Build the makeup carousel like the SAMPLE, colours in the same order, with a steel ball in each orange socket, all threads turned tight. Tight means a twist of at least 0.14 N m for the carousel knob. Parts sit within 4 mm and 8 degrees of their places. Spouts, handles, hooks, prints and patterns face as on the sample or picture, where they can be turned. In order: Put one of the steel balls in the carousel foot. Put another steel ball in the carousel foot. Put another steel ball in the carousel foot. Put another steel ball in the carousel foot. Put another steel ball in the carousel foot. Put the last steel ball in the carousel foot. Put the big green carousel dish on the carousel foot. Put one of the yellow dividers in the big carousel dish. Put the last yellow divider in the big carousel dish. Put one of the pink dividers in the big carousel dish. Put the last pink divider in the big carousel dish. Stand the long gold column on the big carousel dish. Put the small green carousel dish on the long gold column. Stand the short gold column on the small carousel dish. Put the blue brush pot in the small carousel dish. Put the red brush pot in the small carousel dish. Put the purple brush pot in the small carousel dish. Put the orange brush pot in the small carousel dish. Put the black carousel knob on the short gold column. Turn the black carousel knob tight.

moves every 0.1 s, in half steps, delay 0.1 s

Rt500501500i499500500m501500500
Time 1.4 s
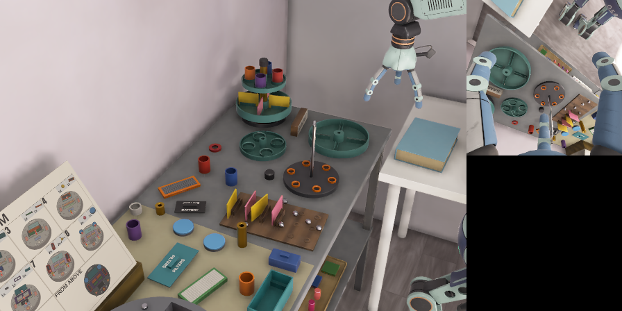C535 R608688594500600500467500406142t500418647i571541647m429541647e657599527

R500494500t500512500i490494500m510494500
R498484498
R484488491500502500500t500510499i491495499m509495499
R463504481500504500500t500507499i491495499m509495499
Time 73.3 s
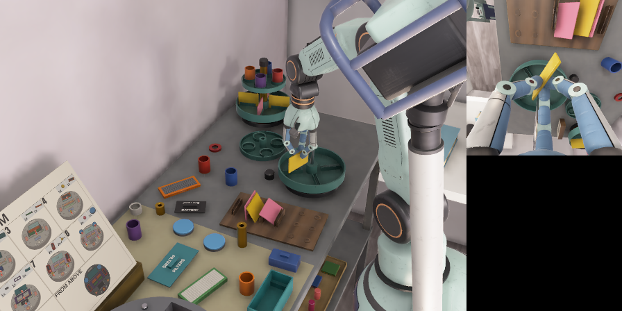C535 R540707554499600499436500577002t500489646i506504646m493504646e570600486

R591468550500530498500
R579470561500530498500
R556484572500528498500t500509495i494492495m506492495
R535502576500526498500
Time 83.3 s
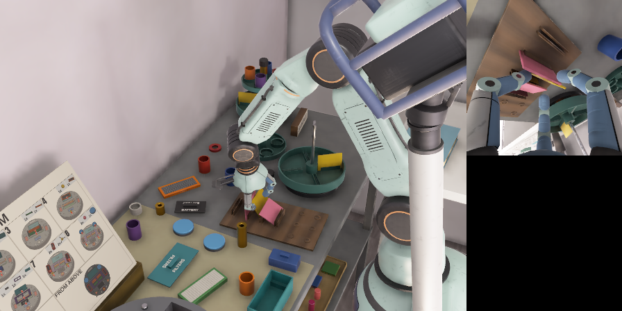C535 R506735540511594533523465591044t500470647i526515646m474515647e548609493

R499476506496526501500
R501484512493542504500
R500492518491554504500
R500498518492558502500
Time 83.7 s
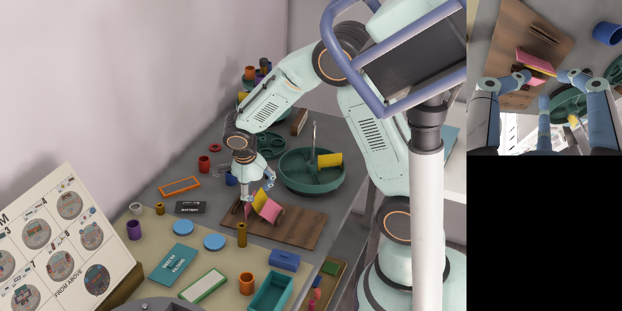C535 R506729541515595527540469586044t500470647i526515646m474515647e549609493

R499502516493558497500
R501504514495560497500
R501504516497560495500
R501504516498558492500
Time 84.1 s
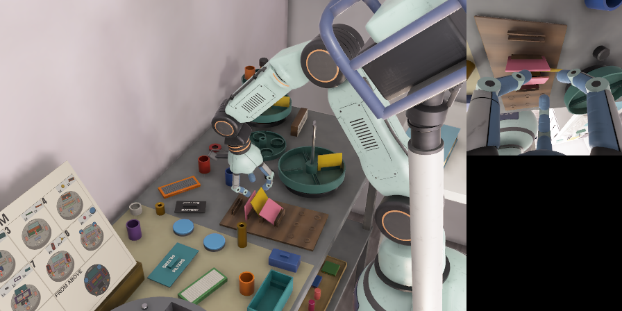C535 R506729544525596513574473561044t500470647i526515646m474515647e545613499

R499506515500558490500
R499506515499558488500
R499506515501558487500
R501506514503556485500
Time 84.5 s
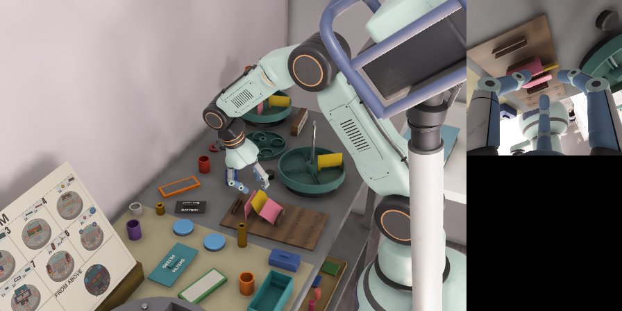C535 R506730547534594498591467524044t500470647i526515646m474515647e539619506

R501506514504556483500
R501508514504552481500
R501508514504544483500
R501508512505536485500
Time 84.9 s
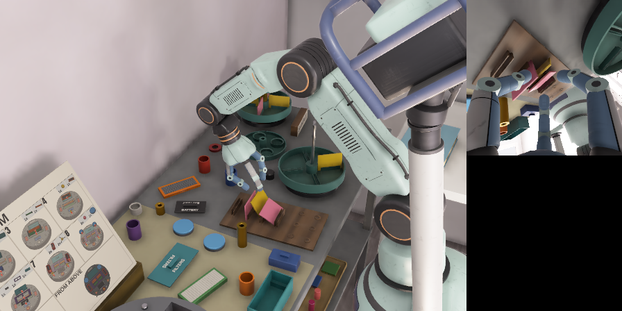C535 R506732550542589485588455483044t500470647i526515646m474515647e534626513

R500506510505528487500
R500504508502518491500
R501502504501508496500
hold
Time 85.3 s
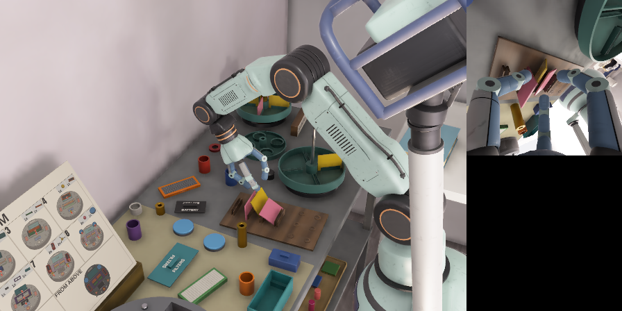C535 R506733552547586478578448464044t500470647i526515646m474515647e532632517

hold
hold
R502506500500498498500t500505500i496498500m504497500
R505514497
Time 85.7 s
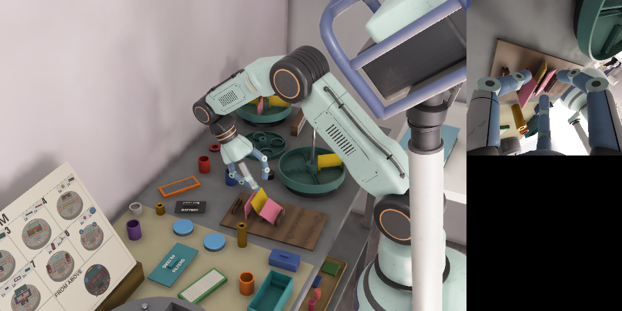C535 R507733552547585478577448463044t500470647i526515646m474515647e531632518

R509522494497496497500t500505500i496498500m505497500
R511524494t500505500i496497500m505498500
R509520494t500505500i496497500m505498500
R509516496500500498500t500505500i496497500m505497500
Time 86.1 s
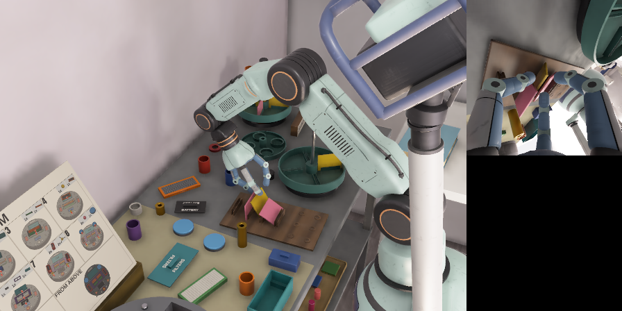C535 R509738551549584478577446465031t500477647i521512646m480512647e530634518

R507512496t500505500i496498500m505497500
Rt500505500i496498500m505497500
R500502500t500505500i496498500m505497500
Rt500505500i496498500m505497500
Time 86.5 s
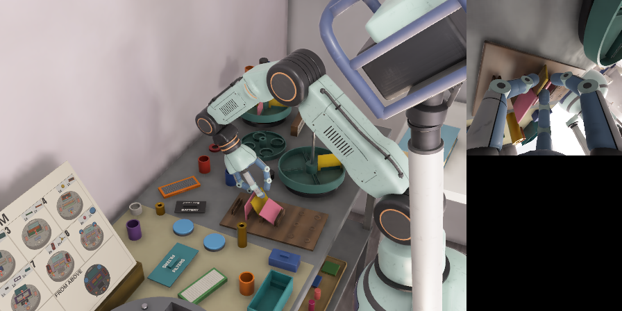C535 R510739550550584477576445465019t500483647i516509647m485508647e530634519

Rt500505500i496498500m505497500
Rt500505500i496497500m505497500
Rt500505500i496497500m505497500
Rt500501500i496497500m501499499
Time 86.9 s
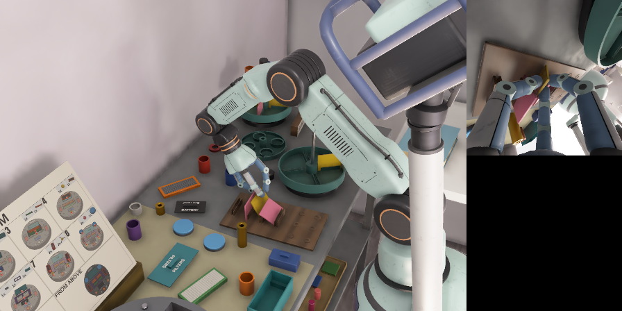C535 R510740550550584477576445465009t500488647i512507647m490506648e530634519

Rt500500499i495497500
Ri494497499
Ri494496499
Rt500504499i497498498m503498499
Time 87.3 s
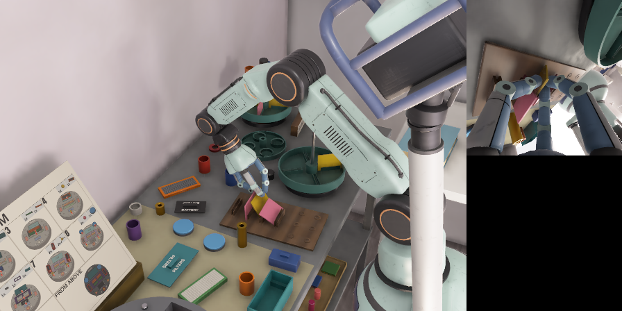C535 R510740550550584477576445465006t500487647i508505647m491506647e530634519

Rt500507497i493495495m507495496
Rt500511495i489493492m511493493
Rt500511494i488492492m512493493
hold
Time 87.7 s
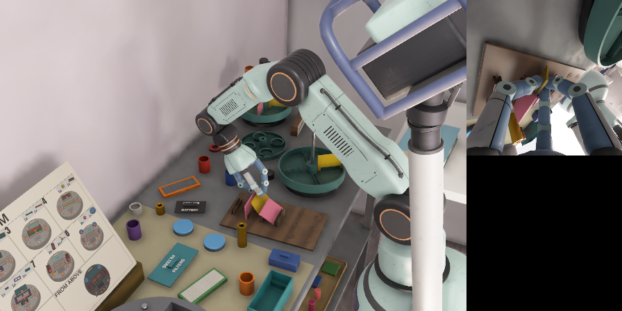C535 R510740550550584477576445465002t500489647i506505646m493504646e530634519

R500498500m510494494
R500492502
R501482504
R498470511
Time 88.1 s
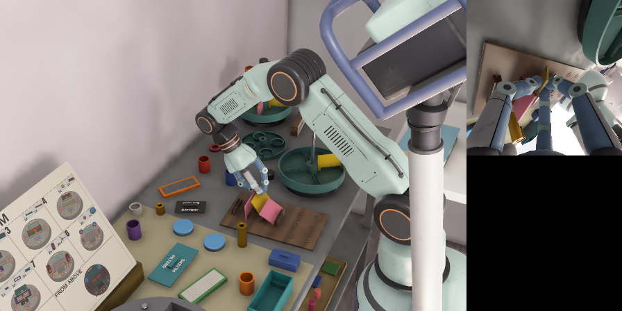C535 R510738551550584477576445465001t500489646i506505646m494505646e530634519

R497462515
R496462511498498502500
R499464504497492503500
R505466505490478510500
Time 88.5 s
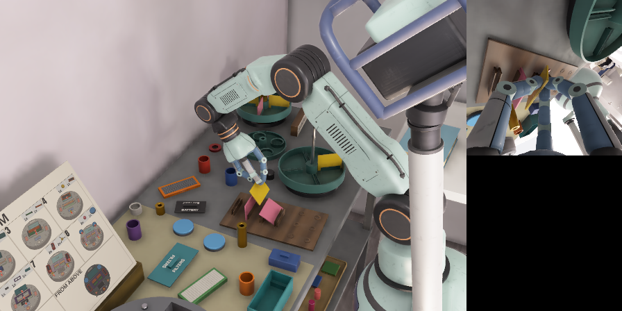C535 R509730553549584478577446467001t500489646i506505646m494505646e532631518

R512468510484462522500i490492493m510493494
R517474515481452527500
R520480518482448528500
R521486522482444528500
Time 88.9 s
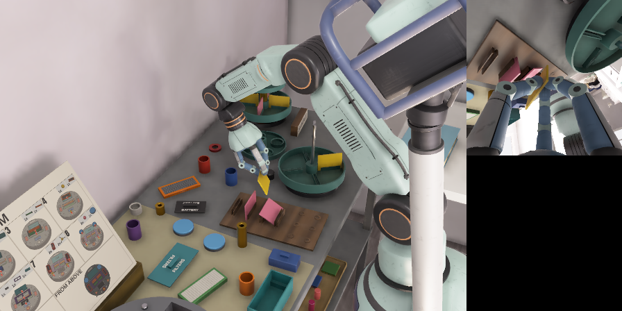C535 R512724555542589481590457498001t500489646i506504646m494505646e537625515

R521490522484442528500
R523492522485440528500
R523494522487440525500
R523494522489440525500
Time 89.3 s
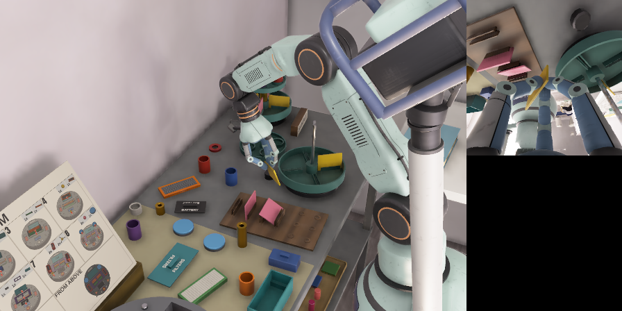C535 R516722560530594485588478543001t500489646i506504646m494505646e544619513

R523496522491440524500
R523496524493440524500
R523498524494438522500
R523498522496438521500
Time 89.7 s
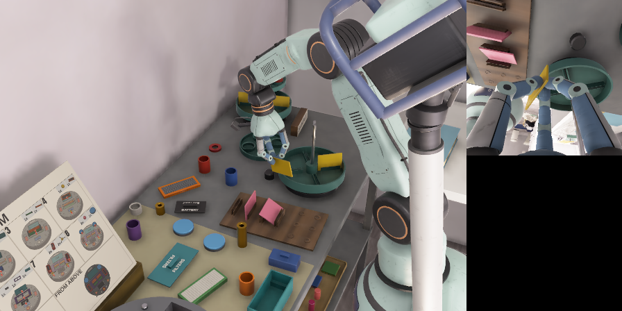C535 R521722566518598490562496578001t500489646i506504646m494505646e550615511

R525498521498438521500
R525498521500436520500t501511495i491491494
R523500522502438520500
R521500522504446518500t500510495i489493493m510493493
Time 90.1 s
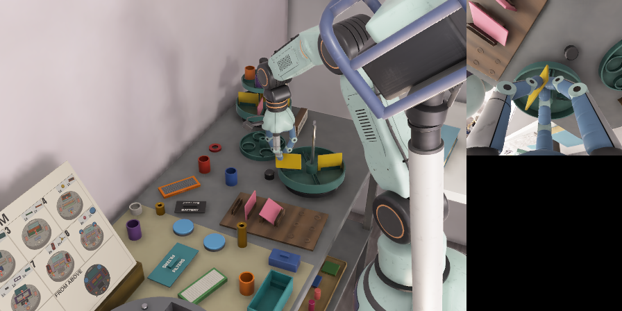C535 R526721571506600495518504598001t500489647i506504646m494505646e556612510

R518500519503454514500
R516500515502468508500
R510500510503480503500
R505500505502490502500
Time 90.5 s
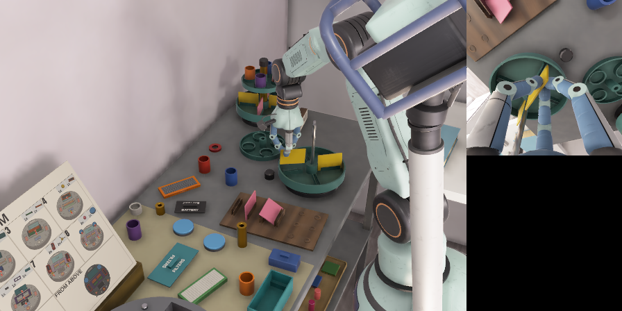C535 R529722575498600497488503599001t500489647i506505646m494504646e559611510

hold
hold
R500504500
R500508500498500498500
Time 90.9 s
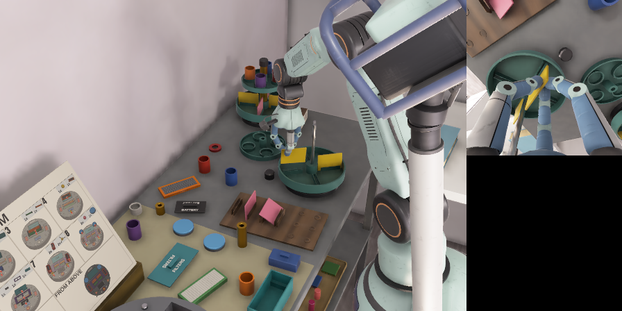C535 R530722575498600498485502599001t500489647i506505646m494504646e559610510

R500516500497500495500
R500522500497498495500
R500526500
R500528502
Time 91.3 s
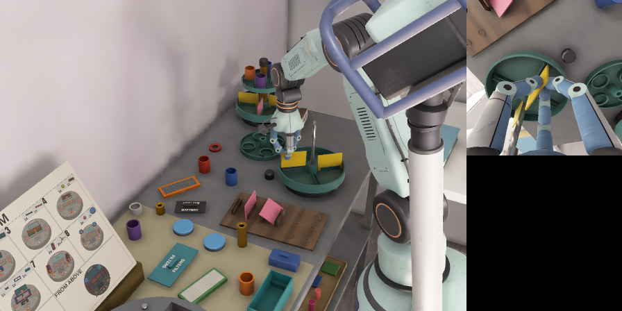C535 R530726575501600496485504599001t500489647i506505646m494504646e558612513

R500526500
R500520500
R500514500
R500508500
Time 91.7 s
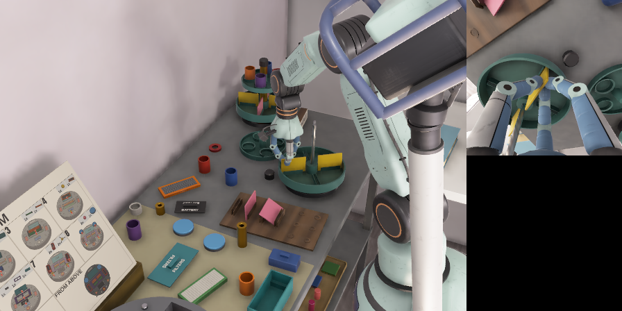C535 R530731575501600496485504599001t500489647i506505646m494504646e556614515

hold
hold
R500500500
hold
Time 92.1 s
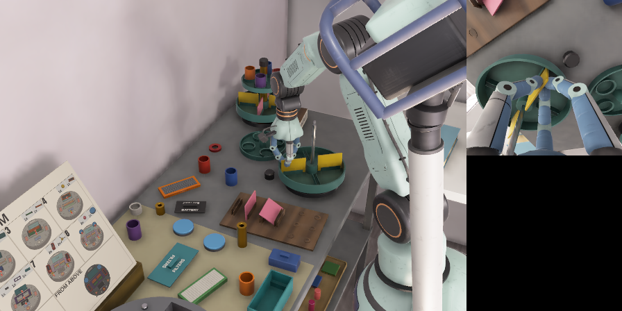C535 R530731575501600496485504599001t500489647i506505646m494504646e556614516

Ri490493493m510494494
Rt500505498i495496497m505497497
Rt500499500i501500500m499500500
Rt500497500i502501500m498501500
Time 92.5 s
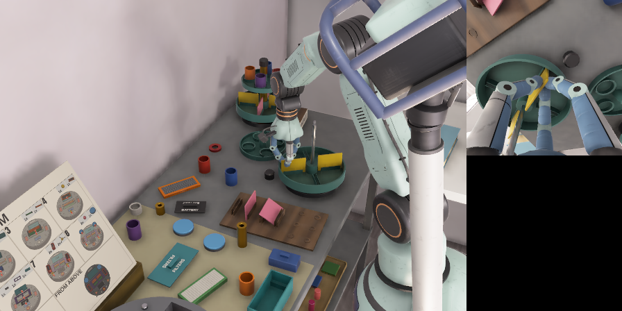C535 R530731575501600496485504599002t500489647i506505646m493505646e556614516

Rt500496500i504502500m496502500
Rt500490499i511506500m490505500
Rt500490499
Rt500495500m492504501
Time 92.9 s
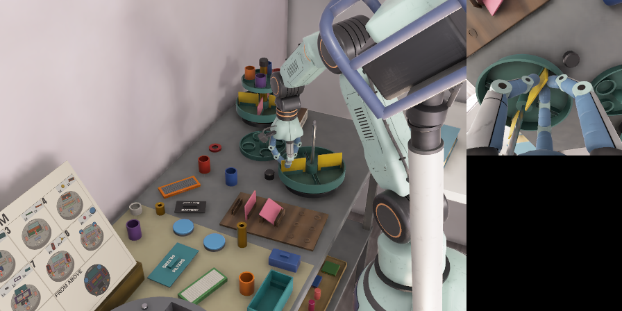C535 R530731575501600496485504599016t500481647i512508646m488508646e556614516

hold
R500498502i502500500
R500496502
R500488502
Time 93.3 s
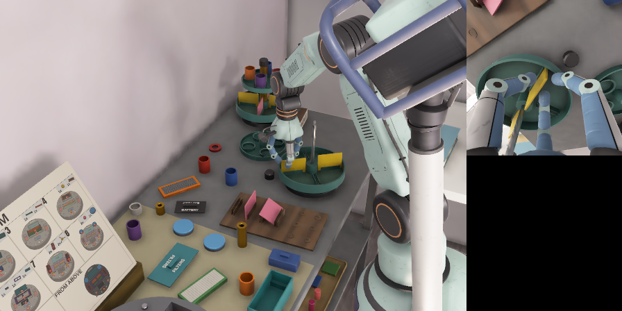C535 R530731575501600496485504599026t500478647i518511646m482511646e556614516

R498478502
R500472500
R500470500
R494470493500492500500
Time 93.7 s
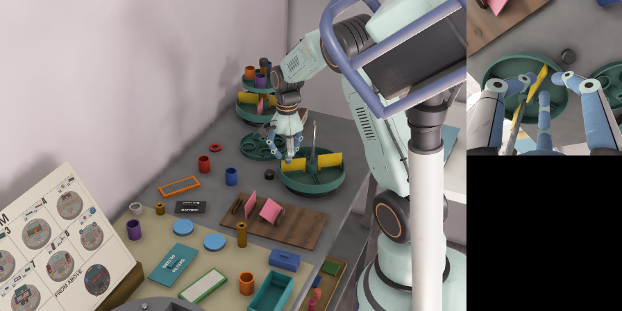C535 R530726576501600496485504599026t500479647i518511646m482511647e557613514

R484474481500482500500
R475484471500474500500
R470496464500470502500
R467506460500466502500
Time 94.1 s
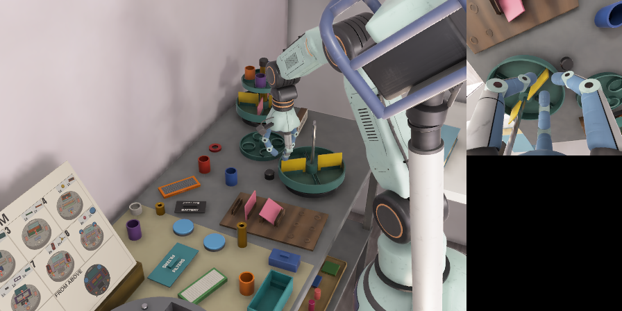C535 R526722571501600497470504595026t500479647i518511646m482511647e558611509

R465510460500466502500
R467514462500466502500
R469514462500466502500
R469514462500466502500
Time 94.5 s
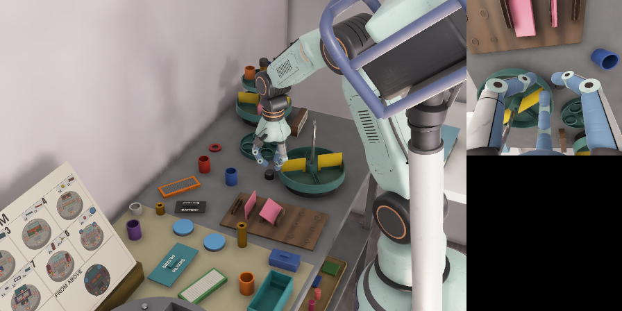C535 R519724562501600498446502584026t500479647i518511646m482511647e556610505

R467514462502466502500
R467514462502466502500
R467514462500466500500
R467516462500466500500
